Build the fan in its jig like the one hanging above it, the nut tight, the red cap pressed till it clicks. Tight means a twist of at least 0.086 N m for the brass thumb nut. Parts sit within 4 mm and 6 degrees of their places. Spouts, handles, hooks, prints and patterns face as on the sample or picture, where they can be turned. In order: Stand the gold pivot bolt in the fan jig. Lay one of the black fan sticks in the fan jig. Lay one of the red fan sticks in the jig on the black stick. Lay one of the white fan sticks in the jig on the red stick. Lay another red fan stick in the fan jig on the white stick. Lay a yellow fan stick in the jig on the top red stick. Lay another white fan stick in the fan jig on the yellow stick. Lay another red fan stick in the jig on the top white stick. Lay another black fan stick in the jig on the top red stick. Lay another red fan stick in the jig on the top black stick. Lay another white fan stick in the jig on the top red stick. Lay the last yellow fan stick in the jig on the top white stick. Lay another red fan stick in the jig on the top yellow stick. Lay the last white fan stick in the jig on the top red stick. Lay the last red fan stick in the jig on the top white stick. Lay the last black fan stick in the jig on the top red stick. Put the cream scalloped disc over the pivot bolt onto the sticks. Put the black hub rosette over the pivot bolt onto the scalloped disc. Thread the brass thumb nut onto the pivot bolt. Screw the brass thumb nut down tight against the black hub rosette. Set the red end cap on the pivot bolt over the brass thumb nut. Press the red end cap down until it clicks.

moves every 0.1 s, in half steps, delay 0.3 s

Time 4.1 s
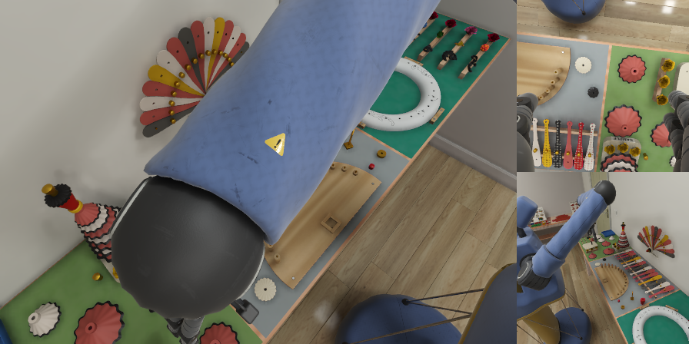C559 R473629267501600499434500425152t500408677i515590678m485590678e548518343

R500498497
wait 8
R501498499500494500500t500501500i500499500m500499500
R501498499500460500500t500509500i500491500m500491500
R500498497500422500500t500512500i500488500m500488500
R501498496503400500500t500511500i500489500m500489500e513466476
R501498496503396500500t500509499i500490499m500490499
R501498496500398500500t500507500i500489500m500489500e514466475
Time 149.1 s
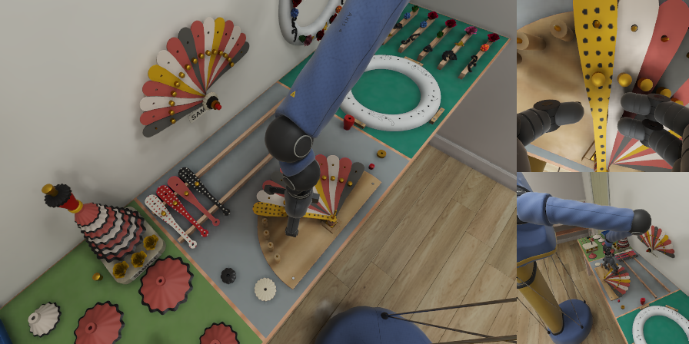C559 R511695328501600507527493596039t500467659i515529660m485529661e565547392

R482460513500510500500
R460456525499518501500
R429464525499524501500
R407480516497524500500
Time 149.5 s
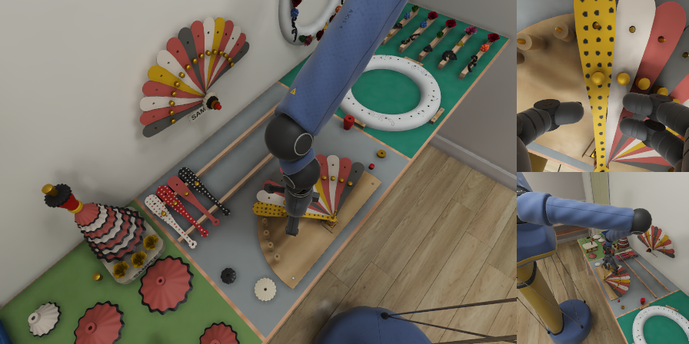C559 R511693328501600507527493596040t500468659i515530660m485530661e565545392

R391492506497522500500
R391496501499520501500
R391498498499520504500
R394498498499520504500
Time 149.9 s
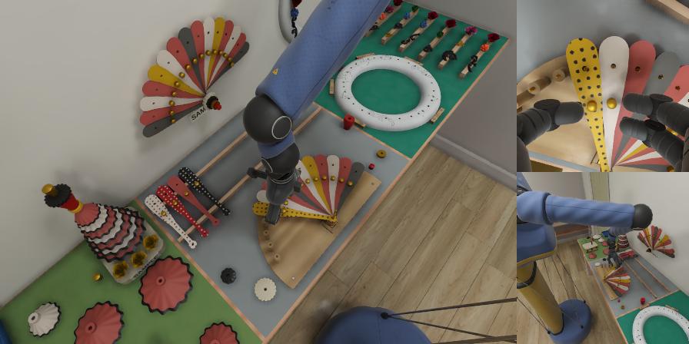C559 R497686333501600505542494591040t500468659i515530660m485530661e561542391

R393498499499520501500
R391496498499520501500
R390498499499520501500
R395504502500518503500
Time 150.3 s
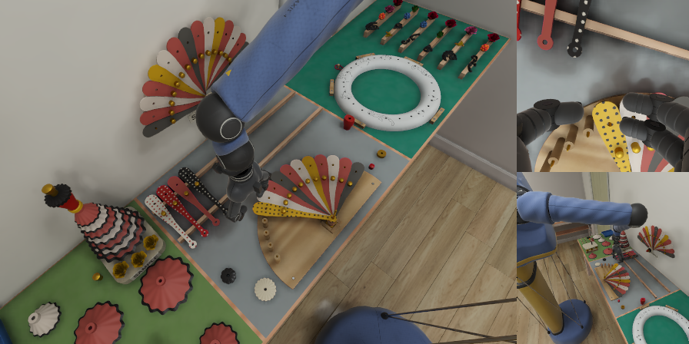C559 R475686334501600503555496584040t500468659i515530660m485530661e550544384

R400516509499518504500
R409528516500516503500
R426538525500512503500
R442544527500510503500
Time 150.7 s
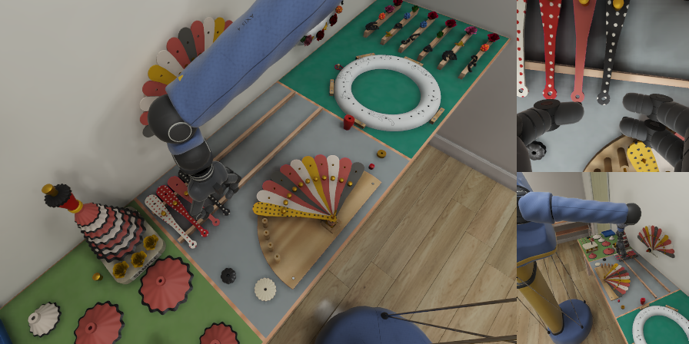C559 R452687335502600501566498575040t500468659i515530660m485530661e536547374

R466538522
R482524515503504503500
R493512507
hold
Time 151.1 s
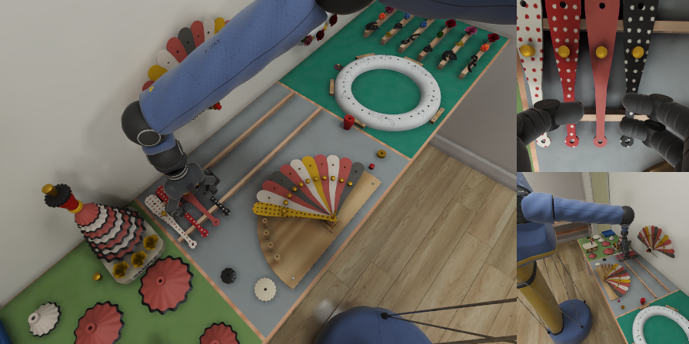C559 R436695340502600500573499568040t500468659i515530660m485530661e526554363

hold
hold
R497508503500500500500t500507500i500495500m500495500
R494518506499500501500
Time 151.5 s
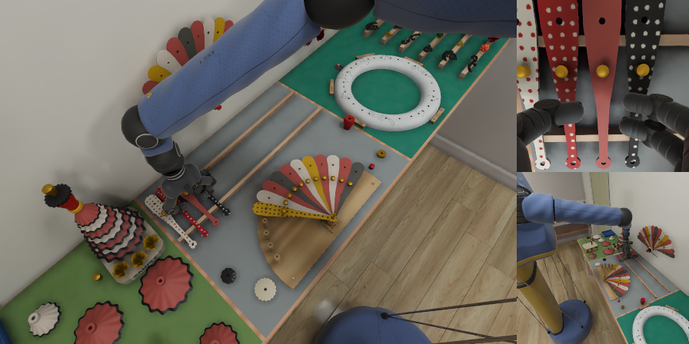C559 R433698342501600500574499567040t500468659i515530660m485530661e524557361

R494520506i500495500m500494500
R496514504t500503500i500495500m500494500
R500508500i500495500m500494500
R501504499t500502500i500495500m500494500
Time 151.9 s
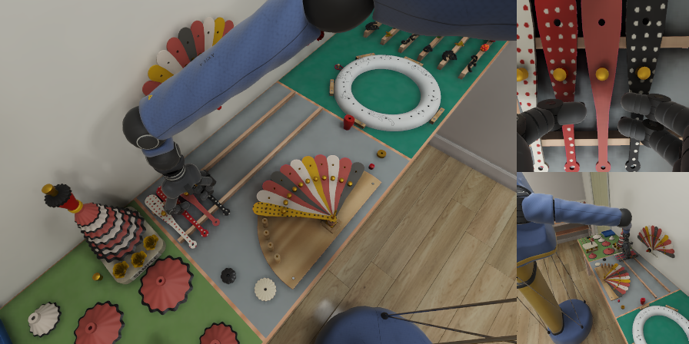C559 R432700343500600500574500567032t500472659i515527660m485527661e524558360

Rt500503500i500495500m500494500
Ri500495500m500494499
Rt500504500i500495500m500494500
Rt500504500i500495500m500495500
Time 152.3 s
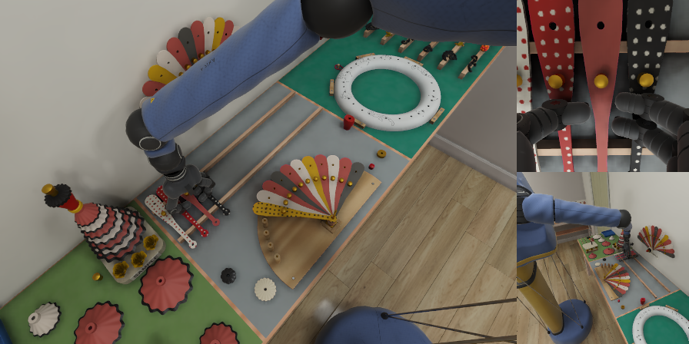C559 R432703344500600500574500567023t500475659i515522660m485520661e524560359

Rt500504500i500495500m500495500
Rt500500499i500499499m500499499
Rt500502498i500498498m500498498
hold
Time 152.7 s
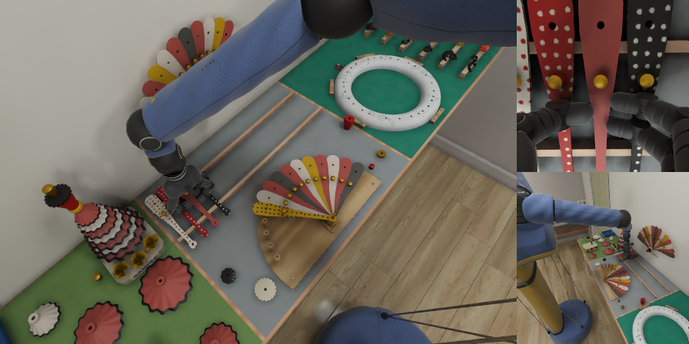C559 R432703344500600500574500567014t500479659i515517660m485514661e524560359

R501496496t500504499i500497499m500497499
R503486494
R507472490
R517448486500496500500
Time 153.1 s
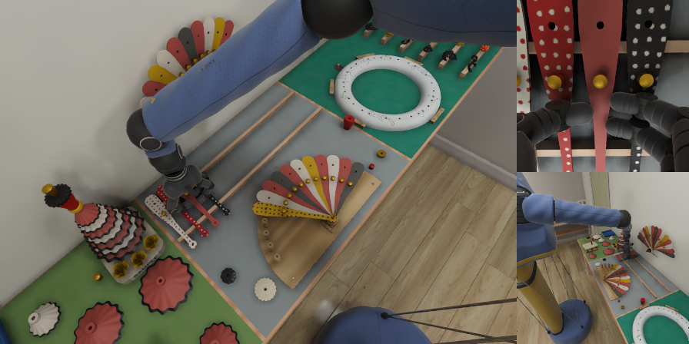C559 R432703344500600500574500567014t500479658i515516660m485514660e524560359

R528426480500490500500
R538410479500484500500
R552410476500478497500e524430544
R572428476500472497500e536440548
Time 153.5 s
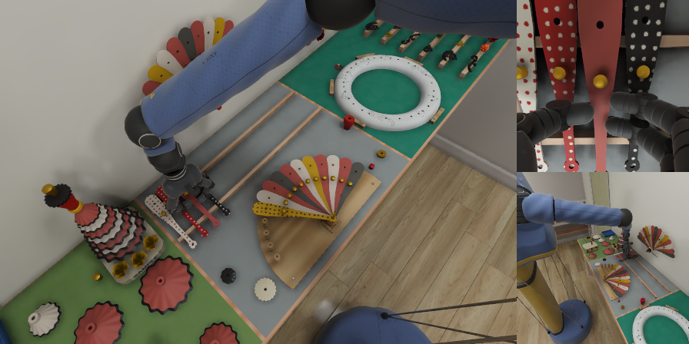C559 R433698342500600500574500568013t500479659i515516660m485514661e526556362

R589452477500468497500e551458551
R605478481499468499500e560476553
R609492482499470499500e556484546
R612498482500470497500
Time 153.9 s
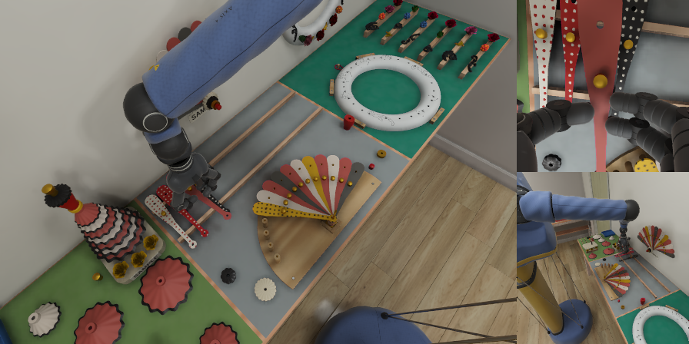C559 R444681338499600501563500578013t500479659i515516660m485514661e533543373

R610500481500472497500
R610498481500472497500
R612498482499470499500
R609498482499470499500
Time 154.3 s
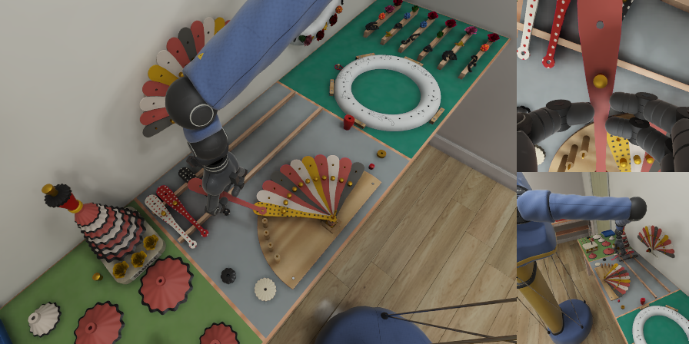C559 R466678334499600501544500590013t500479659i515516660m485514661e546538383

R609500482500472497500
R601502482500474497500
R588502484500478497500
R565504486499486499500e534498514
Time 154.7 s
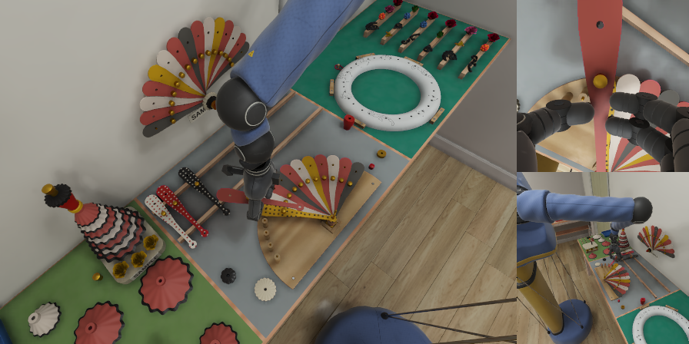C559 R489678331499600501524500597013t500479659i515516660m485514661e559535391

R540504489499494499500
R518502493
hold
hold
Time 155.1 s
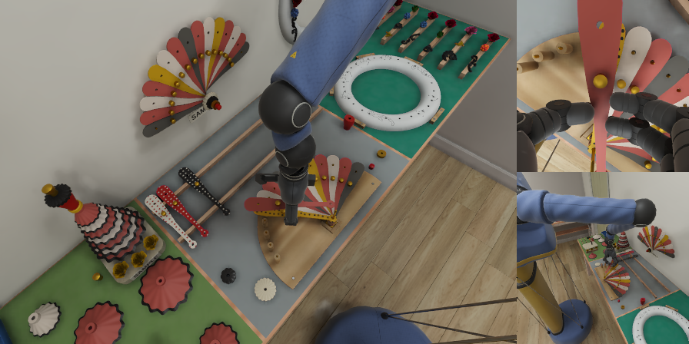C559 R508679328500600501509499600013t500479659i515516660m485514661e568535396

R500498486
R502498476
R500498477
hold
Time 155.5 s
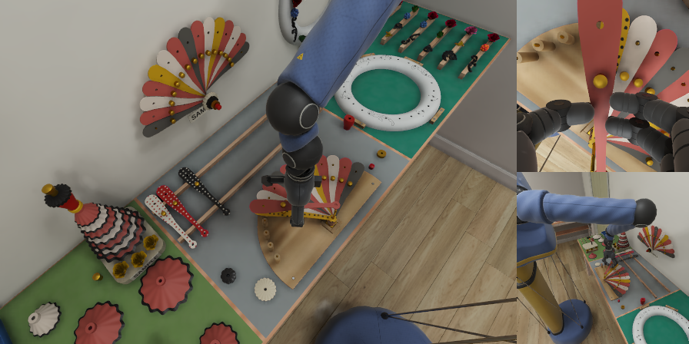C559 R510679327500600500508500600013t500479659i515516660m485514661e569535396

R500504494
R500512497
R500510497
hold
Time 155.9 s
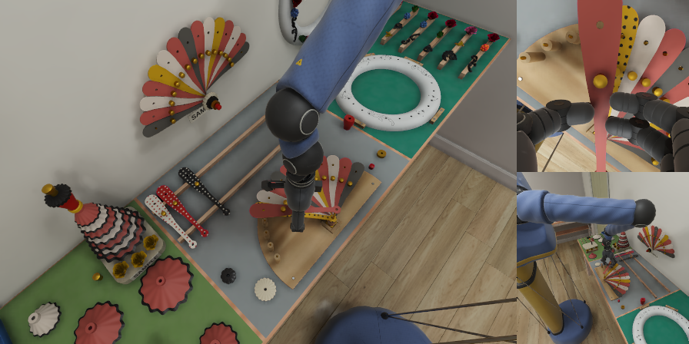C559 R510680324500600500508500600013t500479659i515516660m485514661e567536395

hold
R500514497
R500530497
R503534497
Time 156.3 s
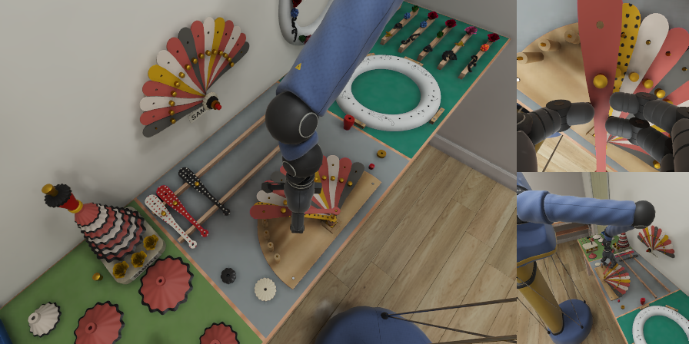C559 R510682324500600500508500600013t500479659i515516660m485514661e567537395

R501526499
R499514499
hold
hold
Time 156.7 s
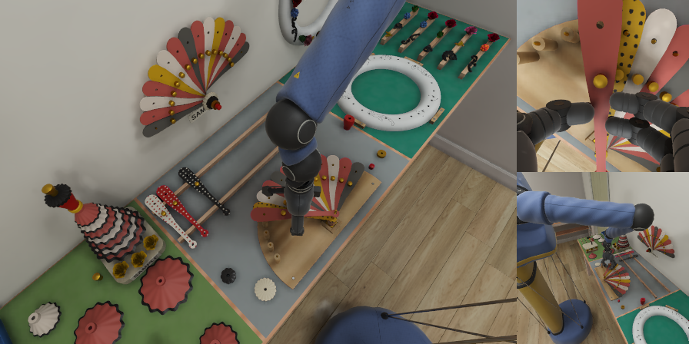C559 R510687324501600500508500600013t500479659i515516660m485514661e567541394

hold
hold
R501506496500498500500
R500514494501496501500
R500518494501496501500
